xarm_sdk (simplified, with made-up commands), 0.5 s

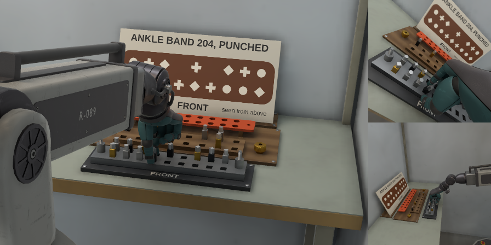R 642 173 35, 2 1 -100, 94 33 2, 8, tips 15 28 121, 15 67 123, 6 35 83, -8 30 74, -18 31 65. Base. Camera -280 -465 604, 78 48 -41, 53 -84 3
arm.set_servo_cartesian([642.0, 173.0, 34.6, 178.7, 0.0, 109.5])
arm.set_gripper_position(69)
arm.move_thumb(14.7, 28.5, 121.4)
arm.move_index(15.0, 67.2, 122.8)
arm.move_middle(6.3, 34.8, 82.5)
arm.move_ring(-8.3, 30.2, 74.1)
arm.move_little(-18.0, 31.2, 64.9)
base.move(0.0, 0.0, 0.0)

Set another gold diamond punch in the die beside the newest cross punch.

arm.set_servo_cartesian([646.8, 169.8, 68.3, 178.7, 0.0, 109.5])
arm.set_gripper_position(77)
arm.move_thumb(14.8, 28.9, 121.5)
arm.move_index(14.7, 67.7, 122.8)
arm.move_middle(6.2, 36.2, 86.5)
arm.move_ring(-8.4, 31.3, 77.8)
arm.move_little(-18.0, 32.1, 70.7)
